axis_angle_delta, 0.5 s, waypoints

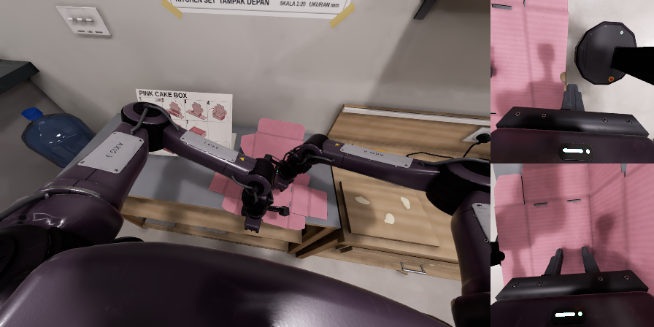R 481 -14 24, 2 36 -93, 100 -5 0, 36. L 309 20 25, -3 -3 -100, -100 5 3, 0. Base. Head 13 54. Camera 127 15 656, 57 13 -81, 22 -98 0

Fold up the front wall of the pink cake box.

right position: 0.0 0.0 -1.4; rotation: 0.78 -0.31 0.55 0.7
left position: 0.6 -0.1 -1.4; rotation: -0.26 0.56 0.78 0.5
base: 0.0 0.0 0.0
head: -0.2 0.0
